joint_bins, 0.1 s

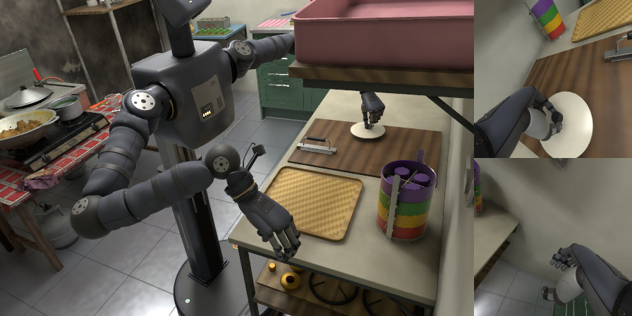R joints 54 62 -45 116 -126 81 -136, 539 -294 245, 0 0 -100, 100 0 0, 47, tips 15 16 124, 21 78 125, 4 79 125, -12 79 122, -28 81 109. L joints 51 82 -83 61 146 -51 -90, 429 604 56, 0 0 -100, -77 64 0, 9, tips 15 -29 125, 15 -62 126, 7 -44 68, -10 -40 60, -21 -39 54. Torso joints 780. Base. Camera 857 -731 833, -56 62 -55, 79 60 -14

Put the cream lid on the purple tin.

128 128 128 128 128 128 128 127 128 128 128 128 128 128 128 128 128 128 128 128 128 128 128 134 131 130 145 112 137 153 0 128 128 128 128 128 128 128 128 127 128 128 127 128 128 128 128 128 128 128
